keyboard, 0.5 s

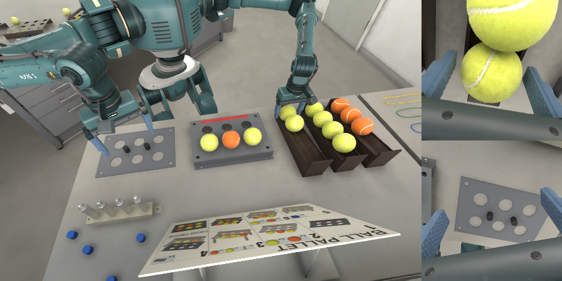R -232 387 316, 0 100 0, -82 0 -57, 110. L 276 580 581, 0 100 0, -99 0 -13, 80. Base. Camera 626, -4 79 62, 100 6 0

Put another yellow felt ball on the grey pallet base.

L> r1 x25
